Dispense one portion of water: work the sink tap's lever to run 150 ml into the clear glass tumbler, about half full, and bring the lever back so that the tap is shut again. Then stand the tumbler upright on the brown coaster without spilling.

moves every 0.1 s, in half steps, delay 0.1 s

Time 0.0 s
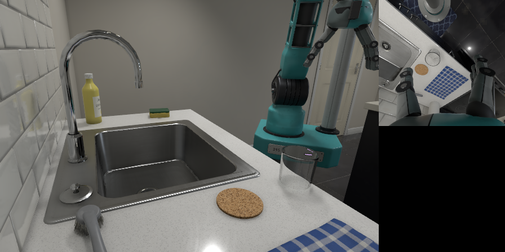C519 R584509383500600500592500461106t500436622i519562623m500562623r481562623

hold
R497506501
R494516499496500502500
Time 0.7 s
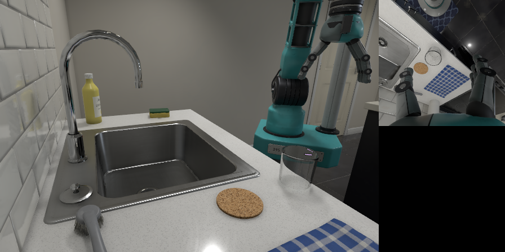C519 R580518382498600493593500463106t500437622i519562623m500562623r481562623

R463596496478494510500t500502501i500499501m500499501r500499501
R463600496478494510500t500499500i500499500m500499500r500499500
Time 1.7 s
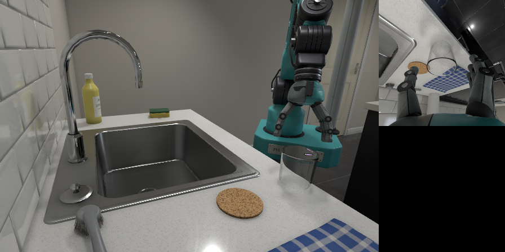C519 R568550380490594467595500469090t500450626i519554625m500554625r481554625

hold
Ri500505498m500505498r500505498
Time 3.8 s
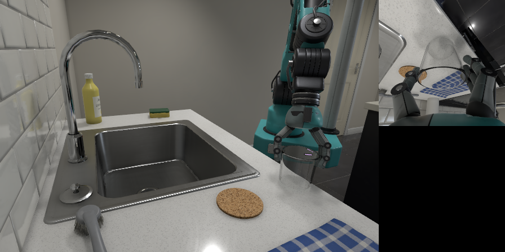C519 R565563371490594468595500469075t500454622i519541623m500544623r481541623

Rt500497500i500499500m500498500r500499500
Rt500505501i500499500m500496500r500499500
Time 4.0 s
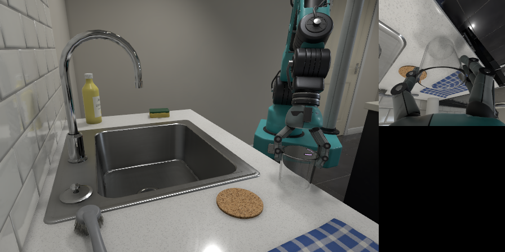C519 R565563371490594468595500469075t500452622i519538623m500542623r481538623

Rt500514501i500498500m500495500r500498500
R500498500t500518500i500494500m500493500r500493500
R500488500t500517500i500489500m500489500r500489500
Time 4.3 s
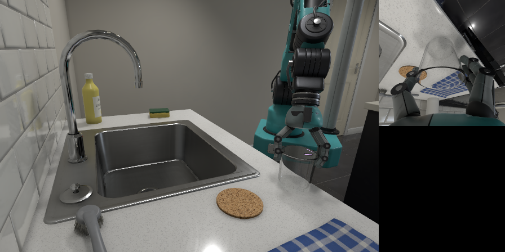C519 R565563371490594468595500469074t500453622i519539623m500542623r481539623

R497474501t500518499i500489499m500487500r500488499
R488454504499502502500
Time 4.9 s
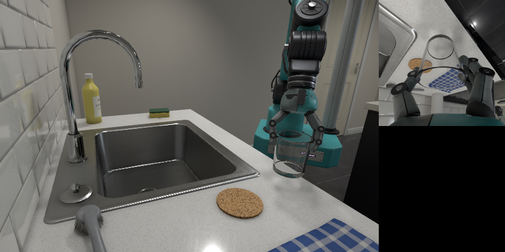C519 R559553373488594468593500463072t500455622i519538623m500542623r481538623

R399498535500526500500
R400500533500526500500
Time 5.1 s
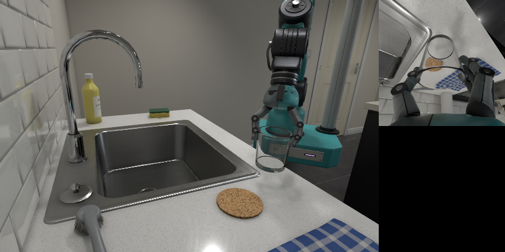C519 R548552377485594469589500455072t500455622i519538623m500542623r481538623

R399502532502524501500
R400502533502524501500
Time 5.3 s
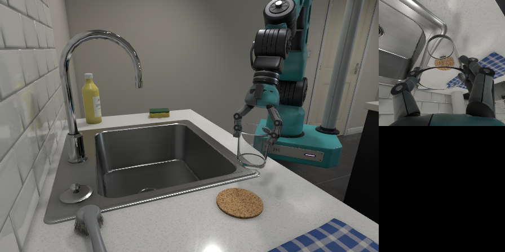C519 R535553381482594471584499445072t500455622i519538623m500542623r481538623

R399502535499526502500
R403504537499526502500
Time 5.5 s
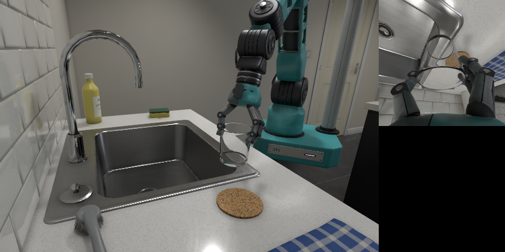C519 R524553385479594473578500438072t500455622i519538623m500542623r481538623

R404512543500524500500
R410520548500524500500
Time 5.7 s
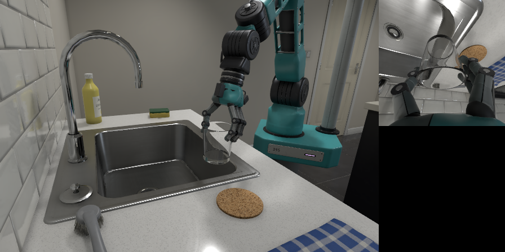C519 R516553388477594475574500433072t500455622i519538623m500542623r481538623

R416528554500524500500
R421536557502524501500
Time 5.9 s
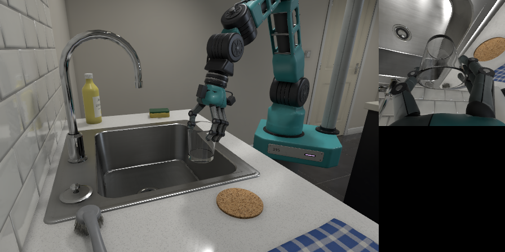C519 R506556393475594477568499426072t500455622i519538623m500542623r481538623

R429542560502522501500
R443542556499518502500
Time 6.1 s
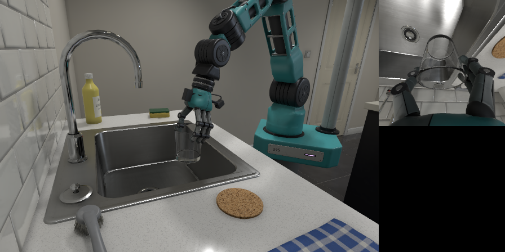C519 R496561400473594480559500420072t500455622i519538623m500542623r481538623

R457538549499514502500
R472528535500510500500
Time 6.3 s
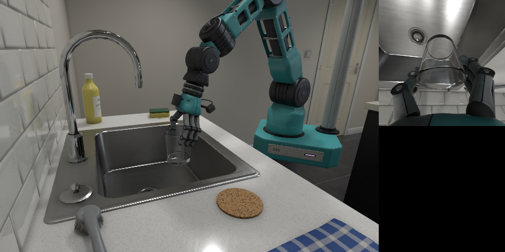C519 R491564405472594481555500417072t500455622i519538623m500542623r481538623

R484514518500506500500
R492506509500504500500
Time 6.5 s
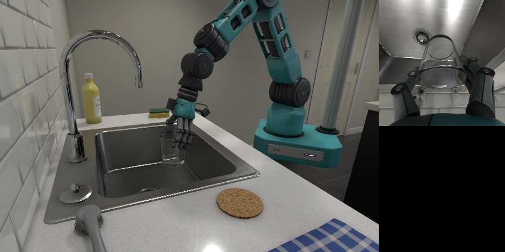C519 R488568409471594482552500415072t500455622i519538623m500542623r481538623

hold
hold
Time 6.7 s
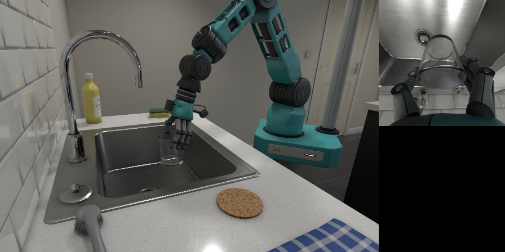C519 R487569410471594482551500414072t500455622i519538623m500542623r481538623

R500498500
R496502502
R490510505500502500500
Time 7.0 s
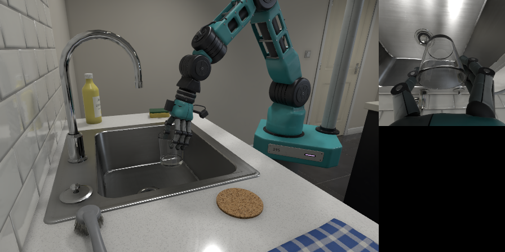C519 R487569410471594483551500414072t500455622i519538623m500542623r481538623

R480520509500504500500
R471532513500506500500
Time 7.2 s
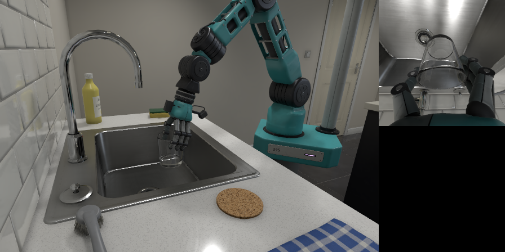C519 R486570410471594483550500414072t500455622i519538623m500542623r481538623

R461546518500508500500
R451556524500508500500
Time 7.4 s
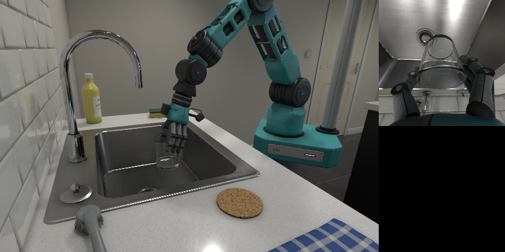C519 R483573412471594483548500412072t500455622i519538623m500542623r481538623

R443562529500510500500
R440568529500510500500
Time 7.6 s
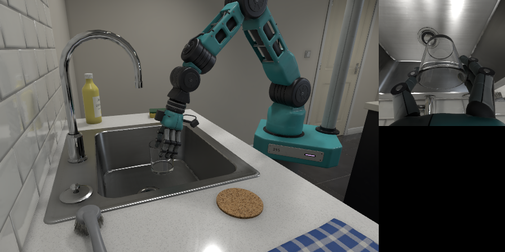C519 R478579414470594484546500411072t500455622i519538623m500542623r481538623

R443572524500510500500
R449572518500508500500
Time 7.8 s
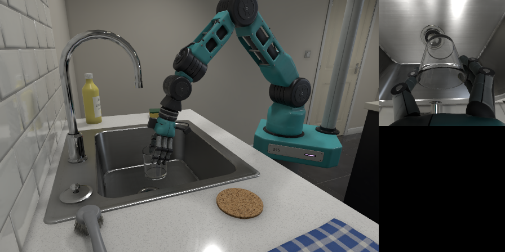C519 R470588418470594486542499409072t500455622i519538623m500542623r481538623

R464568509499506502500
R478558501
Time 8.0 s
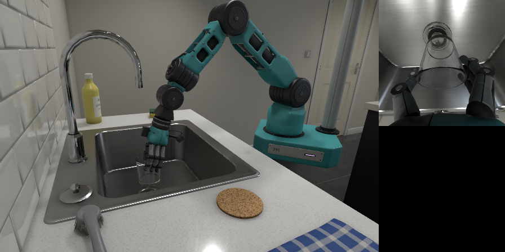C519 R466594419470594486539499408072t500455622i519538623m500542623r481538623

R490544497
R494532499
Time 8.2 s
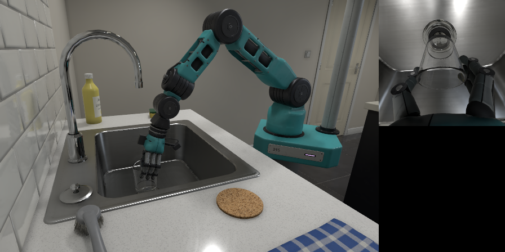C519 R463600419469594486538499408072t500455622i519538623m500542623r481538623

R498522499
R500514500
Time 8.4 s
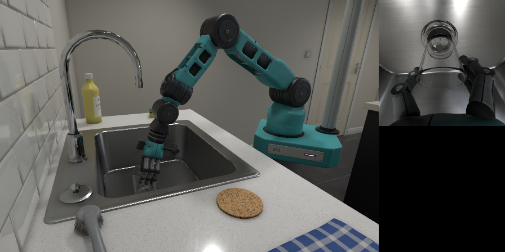C519 R463604419469594486538499408072t500455622i519538623m500542623r481538623

R500506500
hold
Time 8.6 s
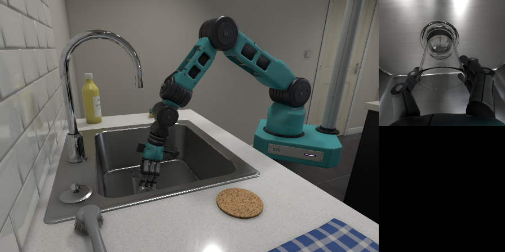C519 R462606419469594486538499408072t500455622i519538623m500542623r481538623

hold
R500504500t500509500i500495500m500494500r500495500
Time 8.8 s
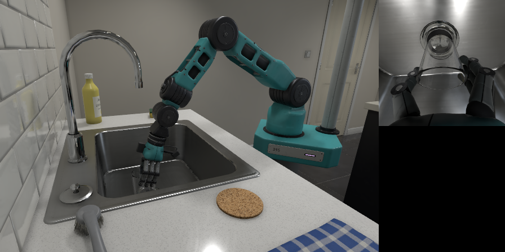C519 R462606419469594486538499408072t500455622i519538623m500542623r481538623

Rt500499500i500500501m500500501r500500501
Ri500501500m500501500r500501500
hold
Rt500499500i500501500m500501500r500501500
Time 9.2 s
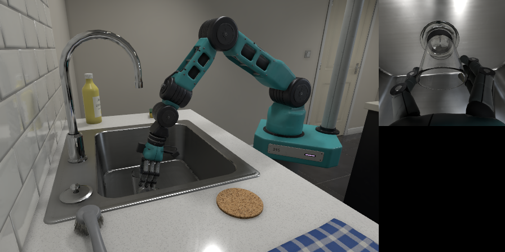C519 R462606419469594486538499408076t500453622i519539623m500543623r481540624

Ri500501500m500501500r500501500
Rt500495500i500505500m500505500r500505500
Rt500492500i500510500m500508500r500510500
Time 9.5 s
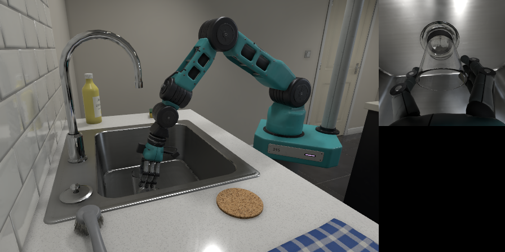C519 R463606419469594486538499408077t500452622i519540623m500544623r481540623

Ri500511500m500509500r500511500
Rt500497500m500505500
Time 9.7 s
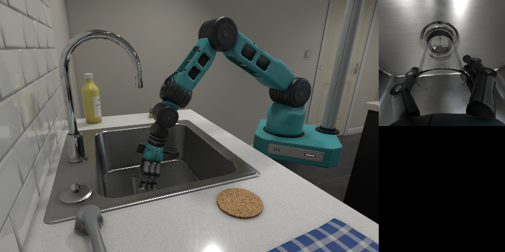C519 R463606419469594486538499408087t500448622i519546623m500549624r481546624

Rm500501500
hold
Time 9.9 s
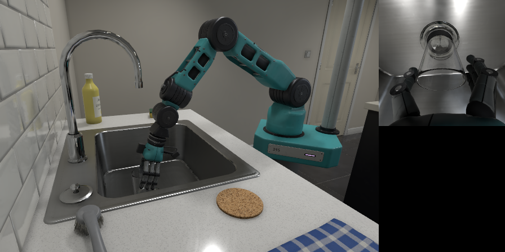C519 R463606419469594486538499408091t500447622i519551623m500552624r481552624

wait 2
R503494502
R510486503
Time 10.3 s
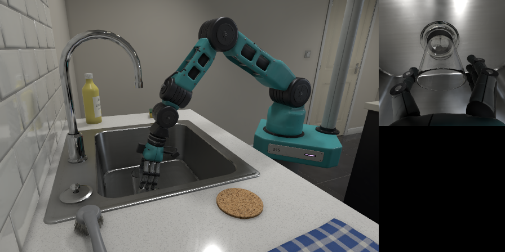C519 R463606419469594486538499408091t500446622i519551623m500552624r481552624

R519468507
R529448513
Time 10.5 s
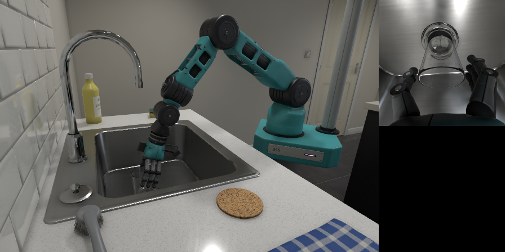C519 R464604420469594486538499408091t500446622i519552623m500552624r481552624

R527434528501496503500t500503500i500498500m500498500r500498500
R515426549499488509500t500506501m500499500r500499500
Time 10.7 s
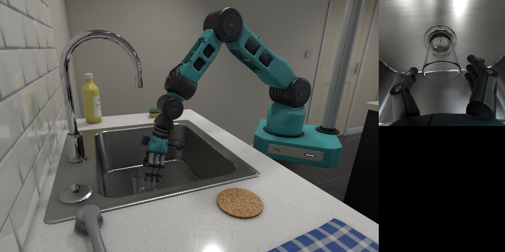C519 R467598421468594486539499408091t500446622i519551623m500552624r481552624

R495426562497482517500t500503500i500499500
R476434567495476520500t500503500i500497500m500497500r500497500
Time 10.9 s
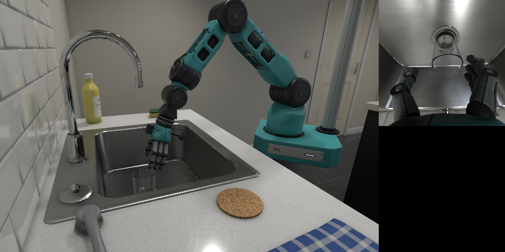C519 R468590427465592484543501410087t500449622i519550623m500551623r481551624

R461438561494472522500t500502500i500495500m500496500r500496500
R453438544494472525500t500502500
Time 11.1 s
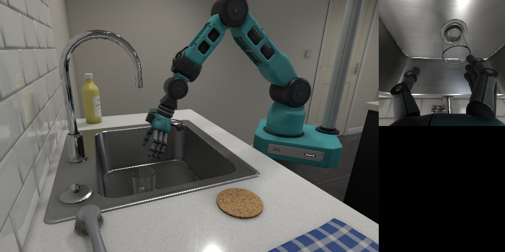C519 R464582435458588477554503416083t500451622i519548623m500549623r481549623

R446436523494472525500t500502500i500495500m500496500r500496500
R441436509493472524500t500502500i500495500m500496500r500496500
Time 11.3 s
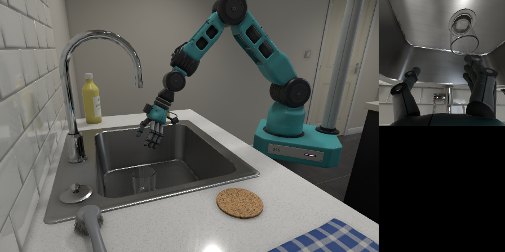C519 R460577438454584472560506420081t500452622i519546623m500548623r481547623

R438436502493470524500t500506500i500495500m500496500r500496500
R438436498493470526500t500503500i500495500m500496500r500496500
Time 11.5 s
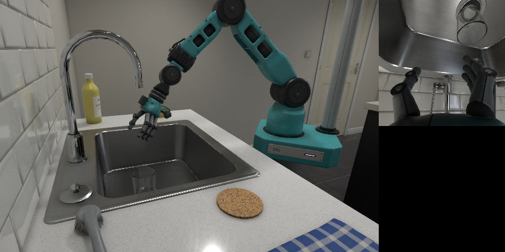C519 R451568438450578463569511428077t500453622i519542623m500545623r481544623

R439438496493472526500t500506500i500495500m500496500r500496500
R438440495493472524500t500507500i500495500m500496500r500496500
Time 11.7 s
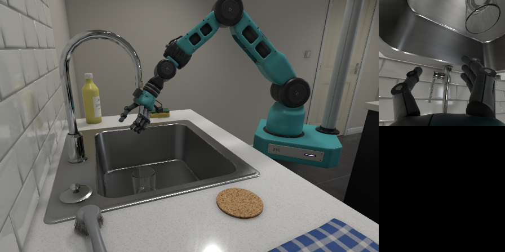C519 R445561438447572456575516436072t500455622i519540623m500542623r481542623

R439446489493472524500t500510500i500495500m500493500r500496500
R438454479493472524500i500495500m500495500r500496500
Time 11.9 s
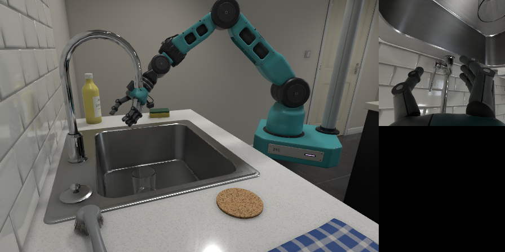C519 R440556437446568451578520441067t500459622i519537623m500541623r481541623

R436462471492472525500t500508500i500495500m500495500r500493500
R434472462493470526500i500495500m500495500r500495500
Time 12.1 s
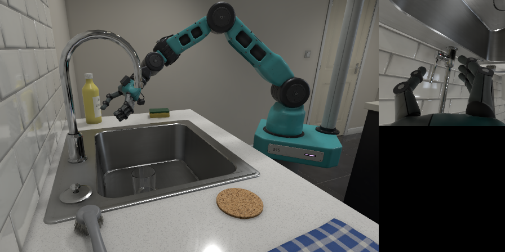C519 R433552434446562444582525449059t500463622i519535623m500537623r481538623

R434480455493472526500t500506500i500495500m500495500r500494500
R438488451494474522500i500495500m500495500r500495500
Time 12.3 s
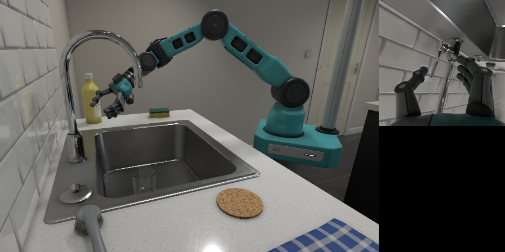C519 R426549430447556437585532458053t500466622i519532623m500535623r481535623

R451492457494480517500t500505500i500495500m500495500r500495500
R465498469494486513500t500505500i500495500m500495500r500495500
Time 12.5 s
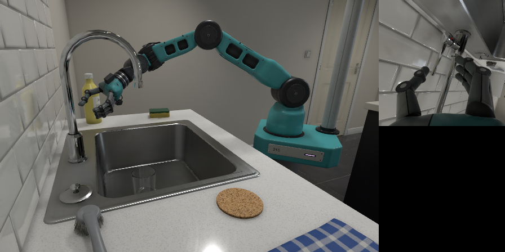C519 R420547425449551431586538464048t500469622i519529623m500532623r481532623

R483498482497492510500m500495500r500495500
R492500493t500501500i500499500m500498500r500498500
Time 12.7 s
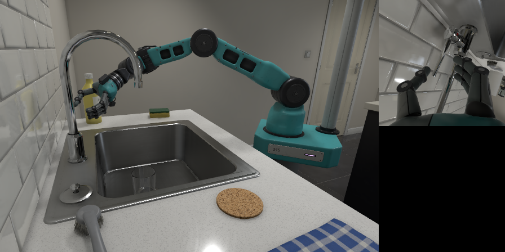C519 R417547422450547428585541468042t500472622i519526623m500528623r481528623

Rt500506498i500497499m500497499r500497499
Rt500502500i500499500m500498500r500498500
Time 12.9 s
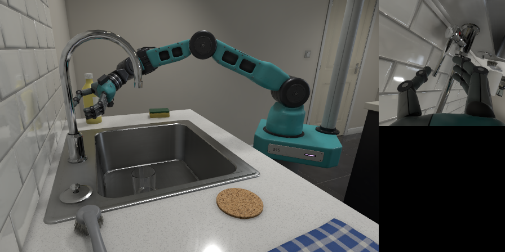C519 R417547421450547427585542468038t500474622i519525623m500527623r481527623

Rt500503500i500499500
R495502497t500501500i500499500
R489506491t500502500i500497500m500496500r500496500
